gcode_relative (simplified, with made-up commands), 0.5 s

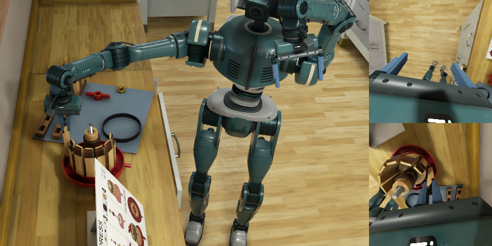R 500 -582 1158, 0 0 -100, 21 -98 0, 9. L 459 126 1473, 18 30 -94, 20 -95 -26, 110. Base. Camera 1571 -54 2239, -74 -9 -67, -18 98 7

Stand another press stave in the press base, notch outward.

T1 G91 G1 X0.3 Y13.1 Z-17.6 A0.0 B0.0 C0.0 S0.0
